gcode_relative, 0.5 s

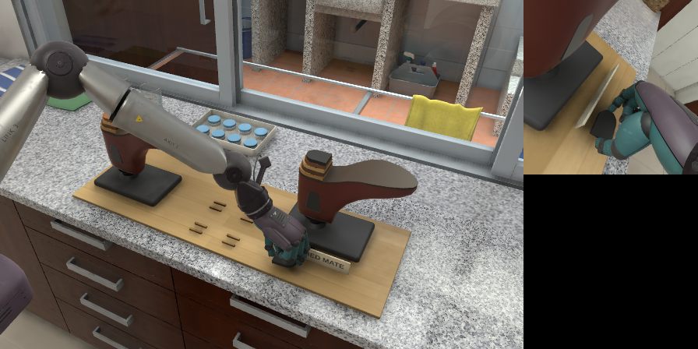R 424 -500 39, -1 0 -100, -6 -100 1, 31, tips 15 14 124, 15 76 125, 6 43 72, -10 40 64, -21 39 58. Base. Camera -237 -674 785, 75 26 -61, 33 -94 0

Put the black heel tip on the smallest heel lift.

G91 G1 X-5.8 Y64.4 Z95.3 A-0.2 B-0.3 C14.9 S29.1
